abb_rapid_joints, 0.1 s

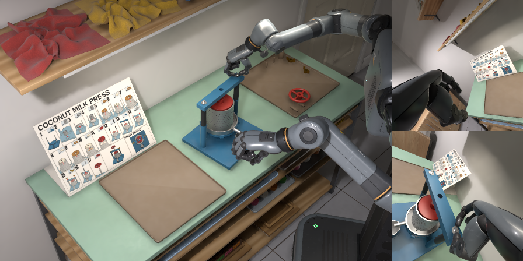R joints 33 60 -38 116 44 -72 45, 592 -211 1038, -5 -1 -100, 99 14 -5, 6, tips 18 29 108, 25 59 109, 6 45 63, -14 42 56. L joints -24 72 39 137 61 -62 33, 490 399 1232, 34 0 -94, -94 0 -34, 24, tips 17 -18 124, 26 -74 125, 6 -44 75, -13 -40 66. Torso joints 753. Base. Camera 430 1316 2236, 15 -70 -70, -98 -21 0
T_ROB_R: MoveAbsJ [33.0,60.0,-38.2,115.7,44.2,-71.8,44.9], vmax, fine, tool0;
T_ROB_R: g_MoveTo 6.2;
T_ROB_R: Set_thumb [18.4,29.4,107.7];
T_ROB_R: Set_index [25.1,59.2,109.1];
T_ROB_R: Set_middle [5.6,44.9,62.9];
T_ROB_R: Set_ring [-13.5,42.4,56.4];
T_ROB_L: MoveAbsJ [-24.4,71.5,39.0,137.3,61.1,-61.8,32.5], vmax, fine, tool0;
T_ROB_L: g_MoveTo 24.0;
T_ROB_L: Set_thumb [16.7,-18.4,123.6];
T_ROB_L: Set_index [26.0,-73.9,124.8];
T_ROB_L: Set_middle [5.6,-43.9,74.9];
T_ROB_L: Set_ring [-13.1,-40.4,66.4];
Set_torso [752.9];
Set_base [0.0,0.0,0.0];

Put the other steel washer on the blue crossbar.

T_ROB_R: MoveAbsJ [31.1,60.5,-37.6,116.5,42.3,-69.3,45.6], vmax, fine, tool0;
T_ROB_R: g_MoveTo 0.0;
T_ROB_R: Set_thumb [20.5,38.4,103.7];
T_ROB_R: Set_index [25.1,51.2,104.7];
T_ROB_R: Set_middle [5.6,44.9,62.8];
T_ROB_R: Set_ring [-13.4,42.4,56.3];
T_ROB_L: MoveAbsJ [-24.4,71.5,39.0,137.2,61.2,-61.8,32.5], vmax, fine, tool0;
T_ROB_L: g_MoveTo 24.5;
T_ROB_L: Set_thumb [16.8,-17.8,123.6];
T_ROB_L: Set_index [25.4,-73.5,124.8];
T_ROB_L: Set_middle [5.6,-43.9,75.0];
T_ROB_L: Set_ring [-13.2,-40.4,66.5];
